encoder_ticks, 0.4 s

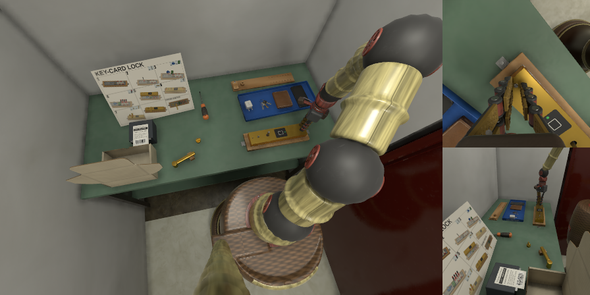R joints 38 18 40 95 0 28 91, 433 -319 74, 0 0 -100, -78 63 0, 14. Torso joints 322. Base. Camera 34 177 939, 38 -6 -92, -17 -99 0
2484,2253,2498,3124,2045,2363,3081,14,322,0,0,2048

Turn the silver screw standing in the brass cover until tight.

2490,2249,2501,3129,2054,2360,2520,14,322,0,0,2048
